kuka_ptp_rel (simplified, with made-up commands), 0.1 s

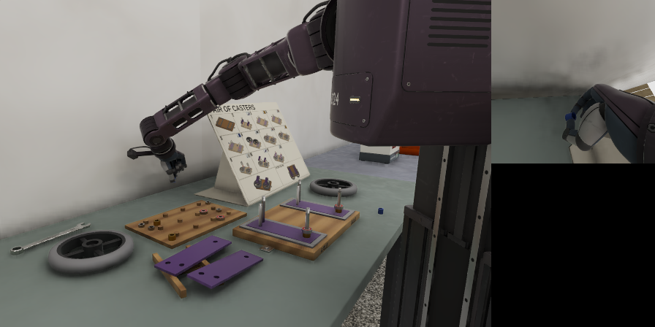R joints 70 66 -104 61 55 -77 102, 388 -597 40, -26 -7 -96, -7 -99 9, 3, tips 14 27 90, 15 48 91, 5 37 57, -9 34 50, -18 34 45. Torso joints 709. Base. Camera 298 414 307, -12 -97 -21, -99 12 1

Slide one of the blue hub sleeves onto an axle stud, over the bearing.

PTP_REL {A1 0.39, A2 -0.31, A3 0.23, A4 0.47, A5 -0.09, A6 -0.93, A7 0.24}
GRIP(0.0)
